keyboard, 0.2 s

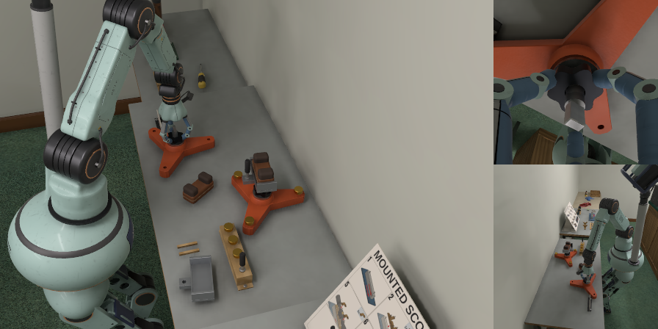R -233 1157 1432, 0 100 0, 42 0 -91, 39, tips 0 -28 146, 24 13 145, -24 13 145. Base. Camera 1237, 1 67 74, 100 -1 0

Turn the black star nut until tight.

> a1 e18 x13 thumb 0 -18 8 index 22 11 12 middle -20 13 11
